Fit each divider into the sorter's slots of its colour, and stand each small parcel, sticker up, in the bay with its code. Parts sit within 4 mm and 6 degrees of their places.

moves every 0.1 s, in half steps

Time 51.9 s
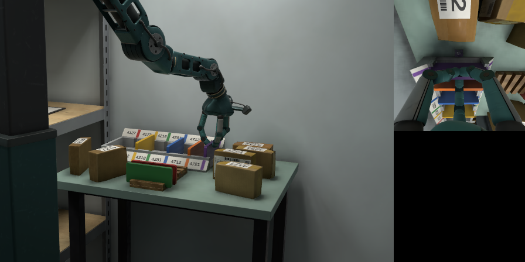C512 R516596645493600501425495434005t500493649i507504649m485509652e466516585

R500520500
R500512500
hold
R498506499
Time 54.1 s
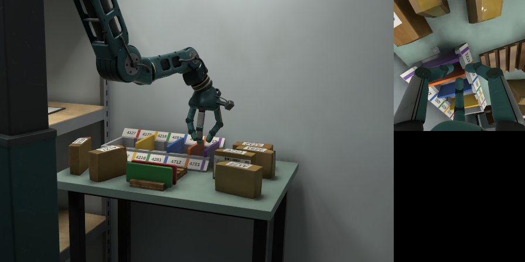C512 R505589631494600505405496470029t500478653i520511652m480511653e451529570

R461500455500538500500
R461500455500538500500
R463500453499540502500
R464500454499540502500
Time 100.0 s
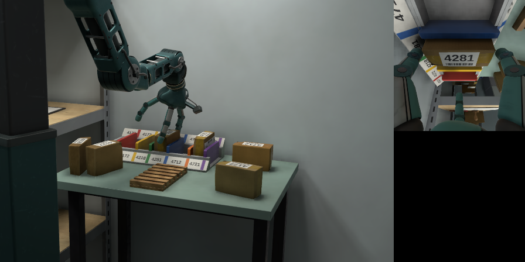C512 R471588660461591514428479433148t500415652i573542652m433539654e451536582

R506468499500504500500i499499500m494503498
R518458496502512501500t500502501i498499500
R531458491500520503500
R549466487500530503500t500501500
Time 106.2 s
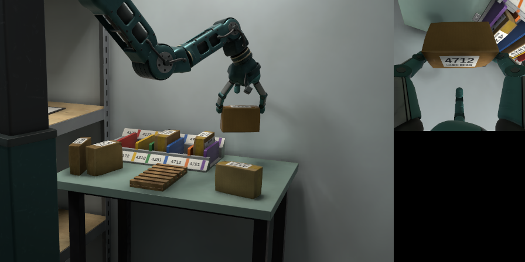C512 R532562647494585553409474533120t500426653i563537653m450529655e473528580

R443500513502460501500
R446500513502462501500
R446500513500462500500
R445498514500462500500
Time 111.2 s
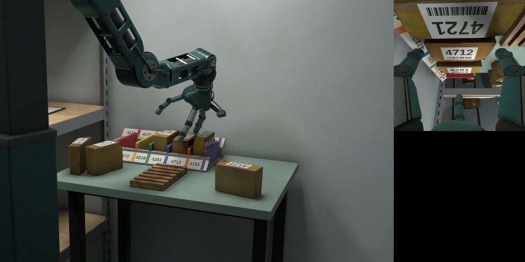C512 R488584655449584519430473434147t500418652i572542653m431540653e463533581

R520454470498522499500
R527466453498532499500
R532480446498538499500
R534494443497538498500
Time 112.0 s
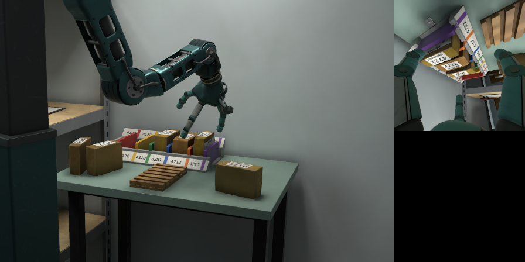C512 R501577634468586539406475478147t500418652i571541653m429541652e457542566

R534502443497538498500
R536500444497540498500
R536500444497540498500
R533500445497538498500
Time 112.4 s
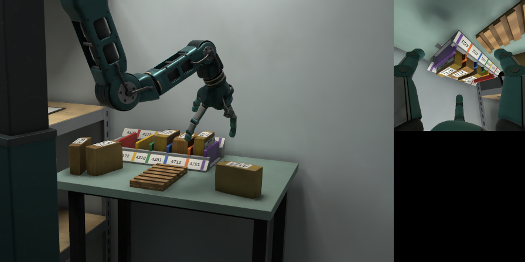C512 R509577622481587545403476506147t500418652i571541653m429541652e453544560

R533500445496538499500
R533500445496540499500
R536500444496540499500
R534500443496540499500
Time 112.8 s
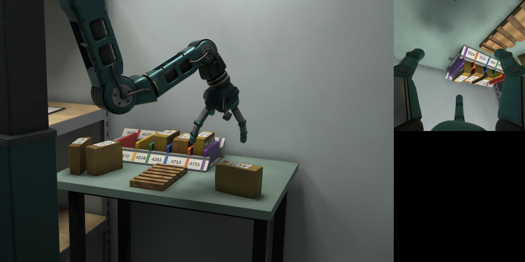C512 R516577611494588546409477533147t500418652i571541653m429541652e452545556

R534500446496538499500
R533500445494538501500
R534500446494540501500
R534500446496540499500
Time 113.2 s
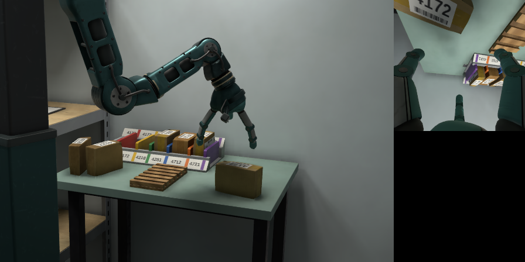C512 R524577599507590543422478558147t500418652i571541653m429541652e452545555

R534500446496540499500
R534502446496538502500
R533504448496538502500
R529508457497532500500
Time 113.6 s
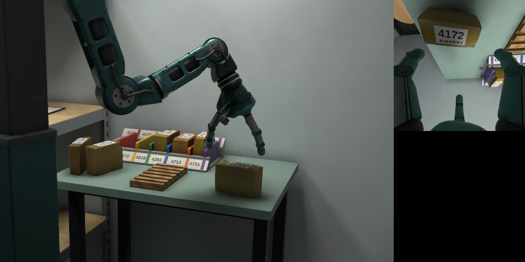C512 R531578588517591538441479578147t500418652i571541653m429541652e454545554

R522510466497524500500
R511512481497514500500
R504512491497508500500
hold
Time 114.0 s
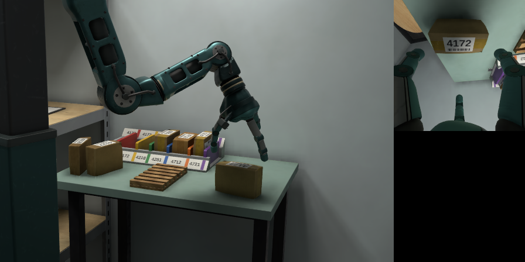C512 R533580584521591535449480583147t500418652i571541653m429541652e455545553

hold
hold
R502512501
R503526502
R500536503
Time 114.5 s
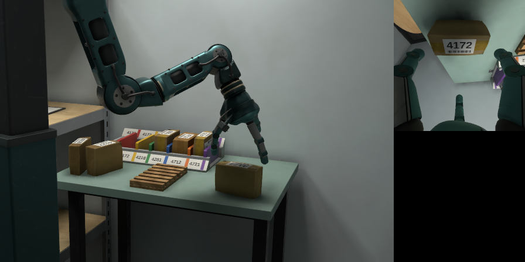C512 R534583584520592535449480583147t500418652i571541653m429541652e455545553

R500538503
R500534500
R500528500
R498518499
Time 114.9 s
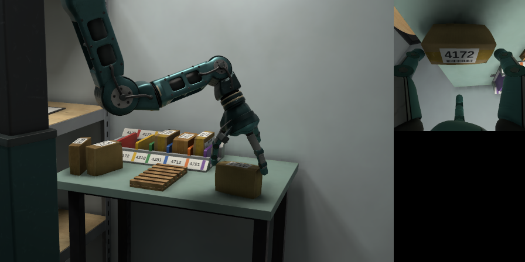C512 R534590585520592535449480583147t500418652i571541653m429541652e454545553

R500510500
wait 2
R500500500
hold
Rt500503500i498499500m502499500
R498500499t500506500i496498500m504497500
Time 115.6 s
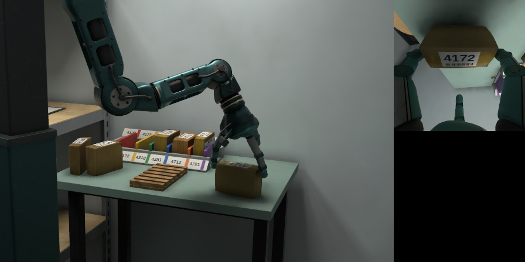C512 R534591585521592535449480583144t500420652i570540653m431540653e453545553

Ri496498500
R500500497i498499500m501499500
Rt500502501i495497501m505497501
Rt500499500i499499500m501499500
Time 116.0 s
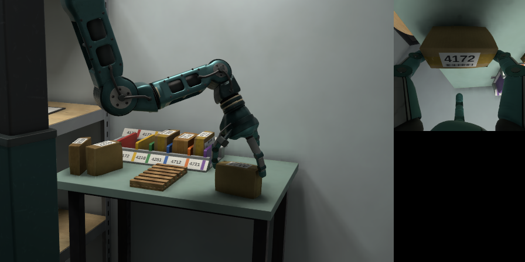C512 R534591584521591535449480583135t500424653i566538653m435537653e453545553

Rt500500501i497498501m503498501
Rt500505502i493496502m506496502
Rt500510502i487492503m512493502
R500496500t500510502i487492503m512493502
R500482500501498498500t500511501i486492502m510494501
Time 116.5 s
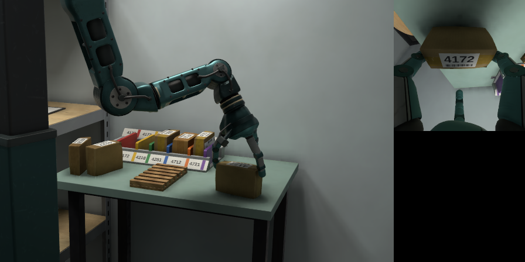C512 R534591584521592535449480583124t500425654i564537654m446531655e453545553

R499462502
R494434505500492500500
R487410515500486500500i486492501
R474404528502480501500
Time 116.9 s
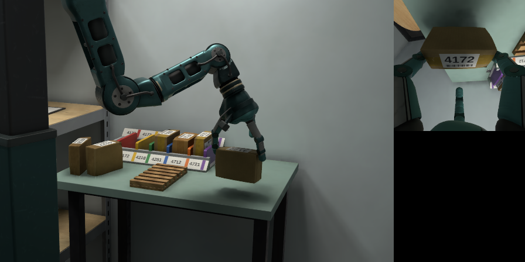C512 R532579585519591536444480581119t500426653i563537653m451528656e454545553

R461412543502474501500
R446434560500468500500
R435454569500464500500
R430476573499462502500
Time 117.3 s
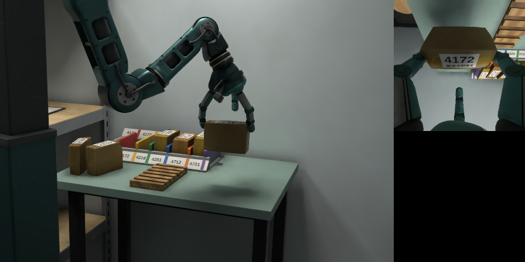C512 R522564597512591539428480567119t500426653i563537653m451528656e455544557

R431490571502460501500
R431498571502460501500
R431500571502460501500
R431500571502460501500
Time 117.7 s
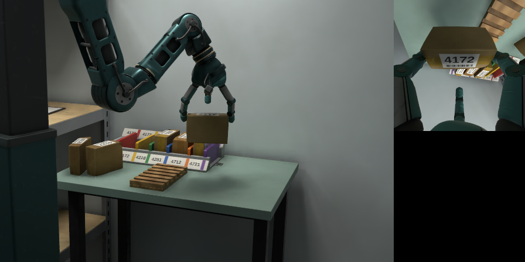C512 R507563611500591541413480544119t500426653i563537653m451528656e451545560

R432500569502462501500
R431500568502462501500
R431500568502462501500
R431500568500460500500
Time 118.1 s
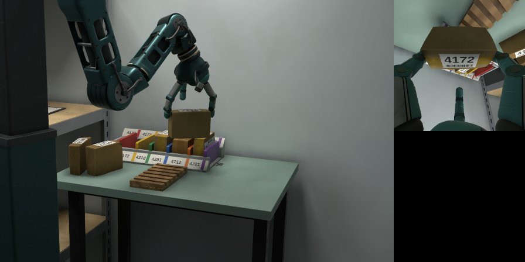C512 R492563626488591540404479519119t500426653i563537653m451528656e448544564

R431498568500460500500
R433498568502462501500
R433500568502462501500
R433500565502462501500
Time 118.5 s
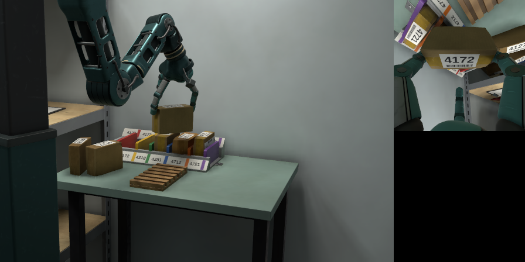C512 R480563638479591536402479495119t500426653i563537653m451528656e446543570

R433498565502460501500
R433498565502460501500
R433500565502462501500
R434502563502462501500
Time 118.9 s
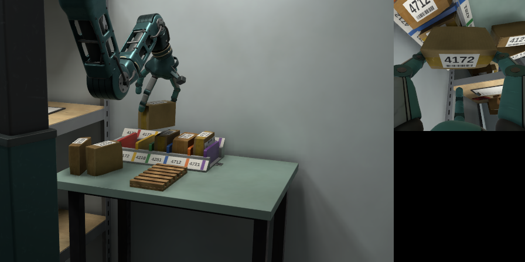C512 R463563653468591527409479464119t500426653i563537653m451528656e445540578

R434504563502462501500
R435512562500462500500
R438522558500464500500
R451534546502470501500
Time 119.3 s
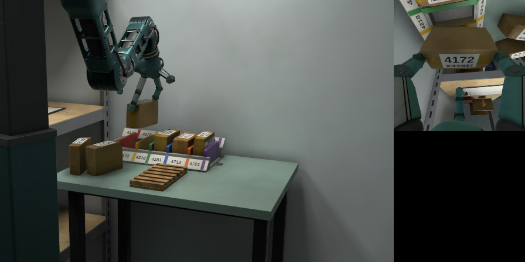C512 R451565664462591519420478444119t500426653i563537653m451528656e443536587

R468542531502480501500
R484536515502490501500
R495522504503496500500
R500510500
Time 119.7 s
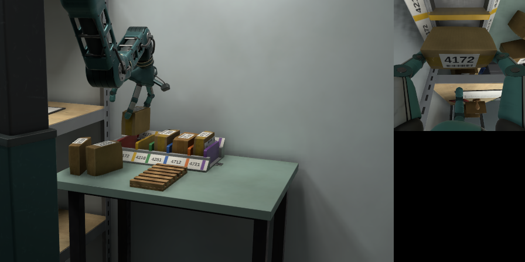C512 R445573670460590514429479433119t500426653i563537653m451528656e442535588

hold
R500500500500500500500
hold
hold
R501506498498498499500
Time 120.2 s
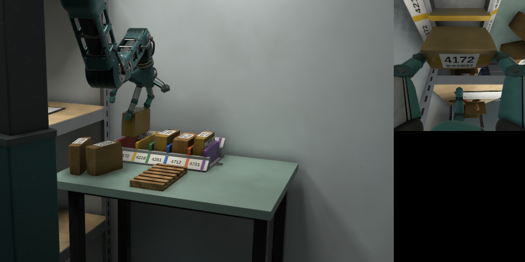C512 R445573670460590514429479433119t500426653i563537653m451528656e441535588

R501512498497498498500
R500518500
R499522502
R498530499
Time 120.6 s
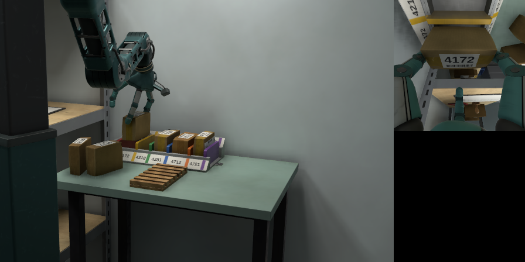C512 R445577670460591513429479433119t500426653i563537653m451528656e441535588

R500536500
R501542498
R501542498
R501538498i485493502
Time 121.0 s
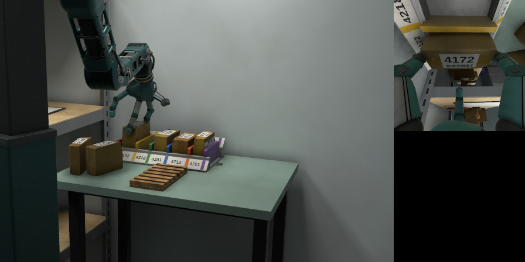C512 R445586669460591512429478433119t500426653i563537653m451528656e441536587

R500532500i485493502
R500524500i485493502
R500518500i485493502
Ri485493502
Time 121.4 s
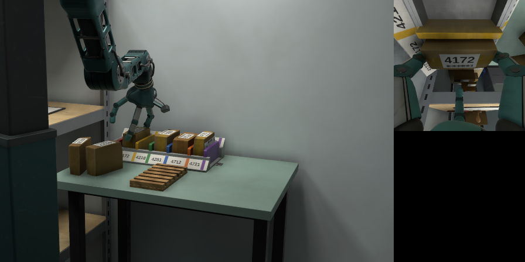C512 R445590670461591513429479433119t500427653i564537653m451528656e441536586

Ri485493502
R500504500i485493502
Ri485493502
Rt500506501i489495502
R497502500t500502501i496498501
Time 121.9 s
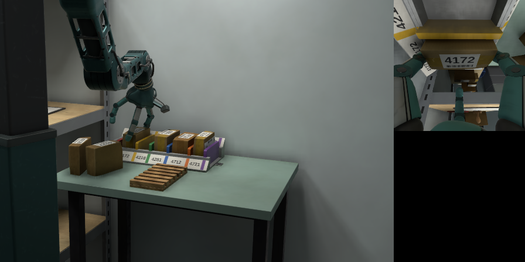C512 R445590670461591513429479433119t500427653i564537653m451528656e441536586

Rt500499500i501500500m499500500
Rt500499500m499501500
Rt500499500i501501500m498501500
R500500500t500498500i501501500m497502500
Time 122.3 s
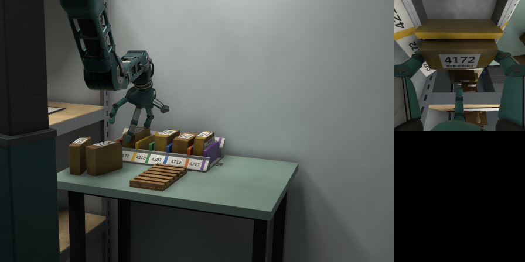C512 R445590670461591513429479433123t500424653i566538652m450529656e441536586

R500498500t500495500i504503501m491505501
R500494500t500491499i507504500m484509499
R500490500t500495500i505503500m484509498
R502480501m489507497
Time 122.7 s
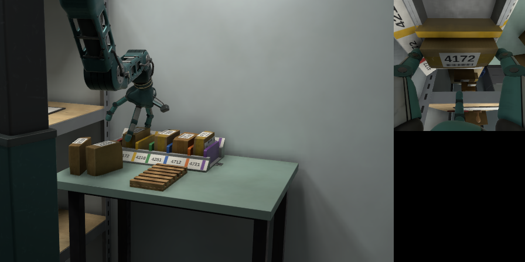C512 R445589670461591513429479433145t500416652i573542652m436537655e441536586

R502470497t500502500i499499500m494504497
R497454483502502504500i498499500
R492446464504506508500t500501500m498501499
R483452438508510513500
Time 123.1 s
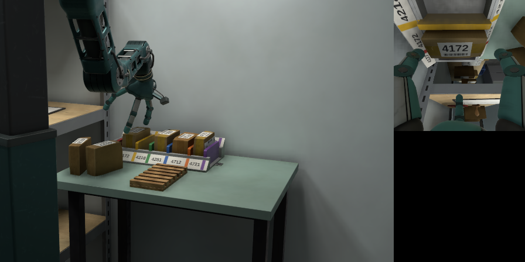C512 R444581666459590515428478434147t500418652i571541653m430540653e441538583

R477466416510514517500
R472482403510516520500
R471492400510516520500
R471500400511514523500
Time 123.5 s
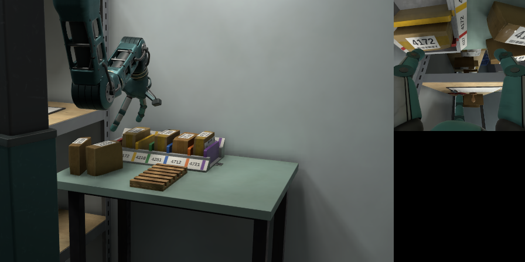C512 R439576648450583527424474440147t500418652i571541652m429541653e437546563

R472502403511514523500
R473504404509512521500
R474502410509512521500
R479502427507510518500
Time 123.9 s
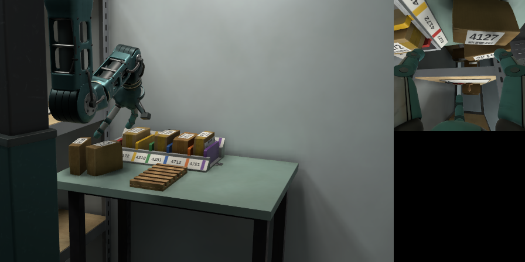C512 R433576629442572538423467445147t500418652i571541652m429541653e430549539

R483502448505506514500
R491502471502504507500
R496502485
R499502494499500502500
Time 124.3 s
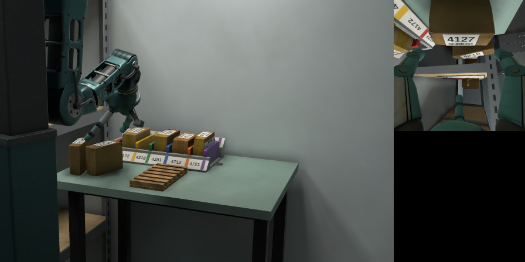C512 R431576621439567542423463447147t500418652i571541652m429541653e425548530

hold
hold
R497512500
R497526500
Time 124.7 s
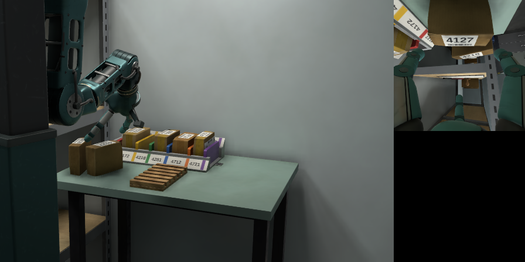C512 R431577621438567542424463447147t500418652i571541652m429541653e425548530

R497536500
R498538499
R498534499
R500526500
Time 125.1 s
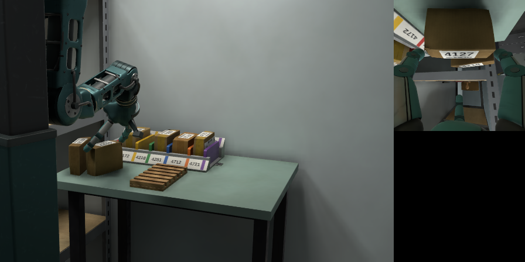C512 R430584621438567541424463447147t500418652i571541652m429541653e424547529

R500518500
R500510500
hold
hold
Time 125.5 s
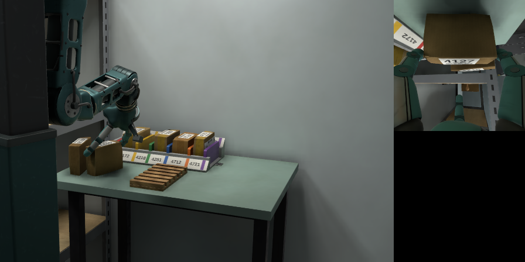C512 R430586621438567541424463447147t500418652i571541652m429541653e424547528

hold
R503500500t500505500i496497500m504498500
hold
Rt500504500i496498500m504498500
Rt500499500m501500500
Rt500503501i494497502m505497502
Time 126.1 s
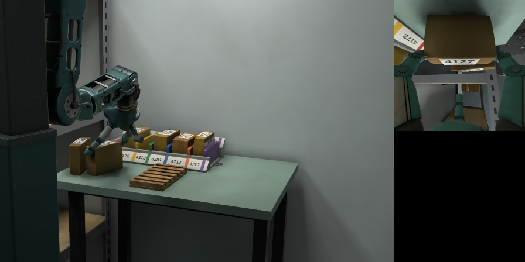C512 R430586621438567541424463447138t500422653i566538653m434538653e424547528

Rt500508502i489493503m511494503
Rt500511502i485491503m515492503
Rt500510502
Rt500511501m507496500
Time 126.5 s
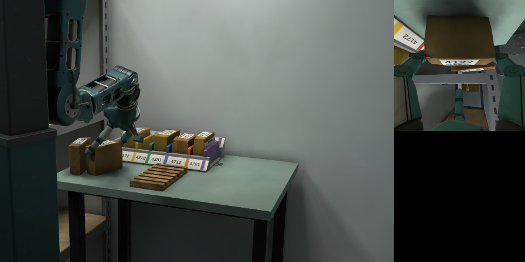C512 R430586621438567541424463447123t500425653i563536654m447530656e424547528

R500496500
R501482498
R500462500t500509502
R500432510500498500500
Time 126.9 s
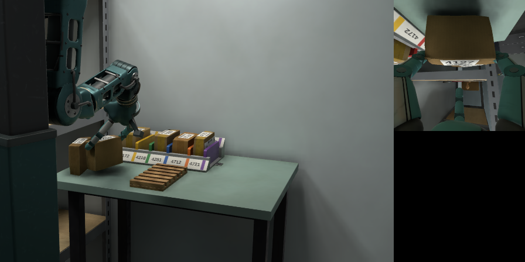C512 R430581621439567541424463447121t500426653i564537654m450529655e424547529

R501410526502496501500
R505406551502492501500
R505422575499488502500
R505448598499484502500
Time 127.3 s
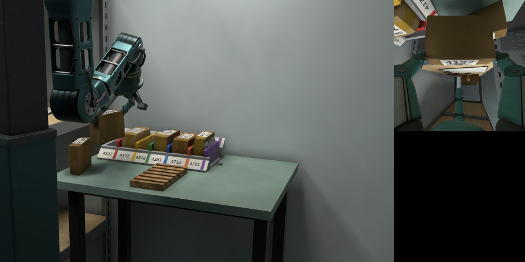C512 R431564633436567538427463442121t500426653i564537654m450529655e431549543

R508472612499484502500
R510488616502484501500
R508496615502484501500
R508506615502484501500
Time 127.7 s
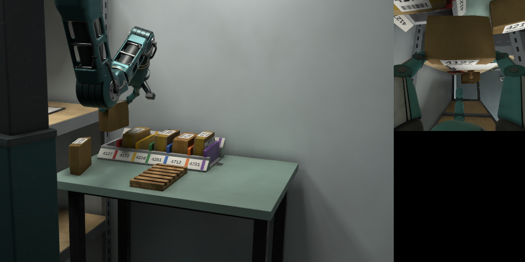C512 R432562656431566529436462434121t500426653i564537654m450529655e440545568

R509512610501486498500
R508524590501490498500
R504530565501492498500
R502530534
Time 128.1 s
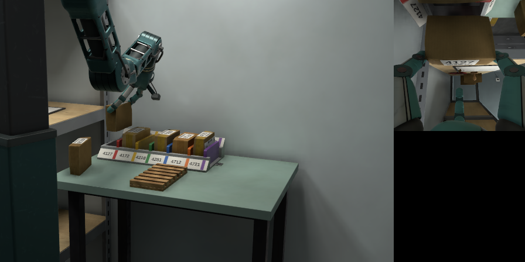C512 R434566673429566524441462429121t500426653i564537654m450529655e445537585

R502520511
hold
R501504498
hold
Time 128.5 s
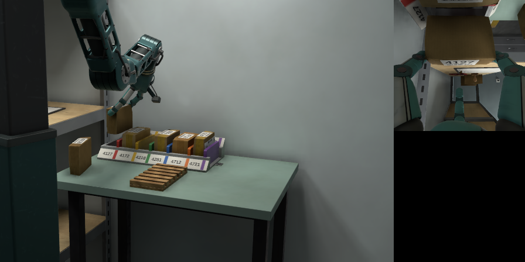C512 R434568674429566524441462429121t500426653i564537654m450529655e445536585

hold
R500508500499496502500
R500514500497494500500
R500518500497496500500
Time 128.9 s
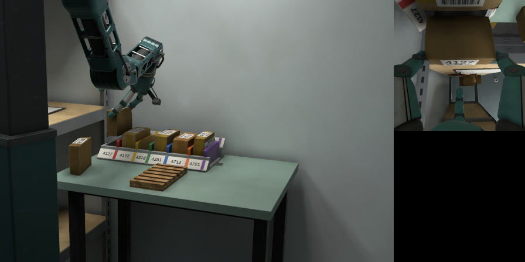C512 R434570674428566522443461428121t500426653i564537654m450529655e445536586

R500522500i486493502
R500530500i486493502
R500536500i486494502
R500540500i486494502
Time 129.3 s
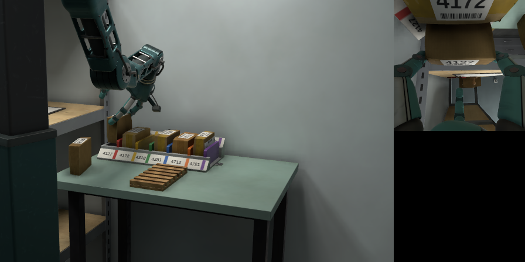C512 R434577674428566521443461428121t500426653i564537654m450529655e445536586

R500544500i486494502
R501540498i486494502
R501532498i486494502
R500524500i486494502
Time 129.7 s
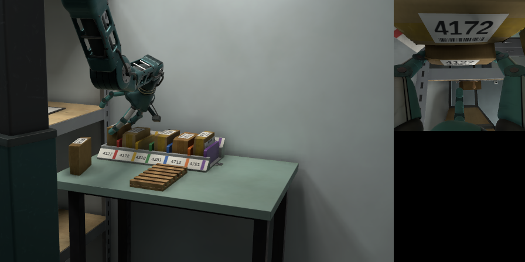C512 R434584674428566521443461428121t500426653i564537653m450529655e445536586

R500518500i486494502
Ri486494502
Ri486494502
Ri486494502
